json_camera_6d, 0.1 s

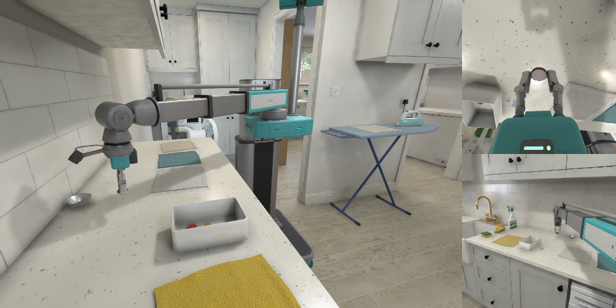R -299 93 573, -5 95 29, -54 -28 79, 27. Camera 1260, -1 -95 -31
{"arm": {"position": [-0.299, 0.093, 0.573], "rotation": [-0.839, 0.117, -0.532, -0.542, -0.276, 0.794], "gripper": 0.027}}

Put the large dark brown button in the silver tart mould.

{"arm": {"position": [-0.349, 0.088, 0.587], "rotation": [-0.894, 0.068, -0.443, -0.443, -0.292, 0.848], "gripper": 0.024}}
